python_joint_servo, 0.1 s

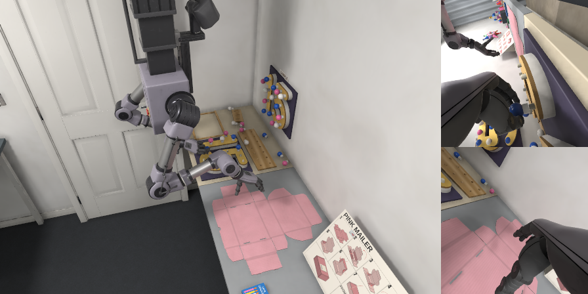R joints -33 8 138 0 -68 0, 295 -303 964, 1 -11 -99, 100 8 0, 96, tips 15 -12 123, 26 105 124, 5 106 125, -16 106 122, -40 102 103. L joints -51 12 111 135 -30 156, 218 161 882, 93 12 -35, -19 97 -17, 23, tips 15 -26 124, 22 -64 125, 5 -64 125, -12 -43 56, -28 -40 50. Torso joints 583. Base. Camera -141 -1256 2082, 23 74 -63, 95 -32 -2
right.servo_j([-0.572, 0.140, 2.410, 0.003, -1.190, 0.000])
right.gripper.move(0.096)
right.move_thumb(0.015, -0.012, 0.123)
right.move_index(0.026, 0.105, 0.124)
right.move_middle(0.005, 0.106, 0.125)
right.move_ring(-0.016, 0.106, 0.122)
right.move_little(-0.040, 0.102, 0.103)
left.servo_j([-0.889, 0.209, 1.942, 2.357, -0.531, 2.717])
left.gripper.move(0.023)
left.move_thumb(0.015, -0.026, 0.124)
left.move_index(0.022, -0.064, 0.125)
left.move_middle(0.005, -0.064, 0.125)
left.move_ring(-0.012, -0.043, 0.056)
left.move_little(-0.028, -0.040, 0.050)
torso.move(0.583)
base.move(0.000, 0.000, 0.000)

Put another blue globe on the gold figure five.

left.servo_j([-0.878, 0.205, 1.917, 2.366, -0.543, 2.704])
left.gripper.move(0.008)
left.move_thumb(0.015, -0.040, 0.120)
left.move_index(0.022, -0.058, 0.124)
left.move_middle(0.005, -0.057, 0.123)
left.move_little(-0.027, -0.040, 0.051)
